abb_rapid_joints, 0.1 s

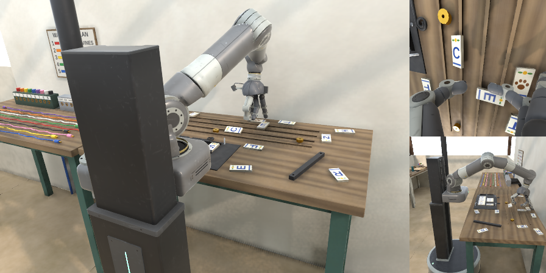R joints 31 57 48 76 -67 96 -10, 649 -38 903, -26 -1 -97, 97 2 -26, 40, tips 0 -33 158, 30 125 157, 0 30 160, -30 125 157. Torso joints 731. Base. Camera -602 -505 1382, 80 46 -38, 47 -88 -6
MoveAbsJ [30.6,56.7,48.0,76.1,-66.9,95.7,-10.1], vmax, fine, tool0;
g_MoveTo 40.0;
Set_thumb [0.0,-33.0,158.0];
Set_index [30.3,125.1,156.7];
Set_middle [0.0,30.2,159.9];
Set_ring [-30.3,125.1,156.5];
Set_torso [731.4];
Set_base [0.0,0.0,0.0];

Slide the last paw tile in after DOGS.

MoveAbsJ [32.4,56.6,49.2,75.7,-64.7,94.6,0.1], vmax, fine, tool0;
g_MoveTo 39.7;
Set_thumb [0.0,-33.0,157.9];
Set_index [30.3,124.1,156.6];
Set_middle [0.0,30.4,160.0];
Set_ring [-30.3,124.9,156.9];
Set_base [-0.1,0.0,0.0];
